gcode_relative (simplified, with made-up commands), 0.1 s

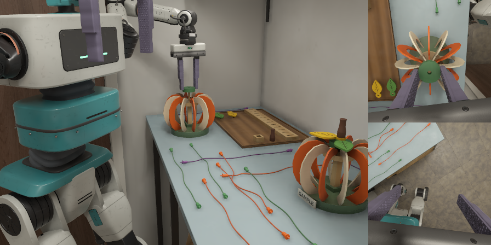R 397 -191 404, 0 0 -100, 0 -100 0, 128. L 154 507 189, 0 0 -100, -68 -73 0, 47. Base. Camera 770 -661 459, -46 84 -30, 88 47 -2

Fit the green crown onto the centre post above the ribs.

T2 G91 G1 X-0.1 Y-0.1 Z-2.4 A0.0 B0.0 C0.0 S37.0
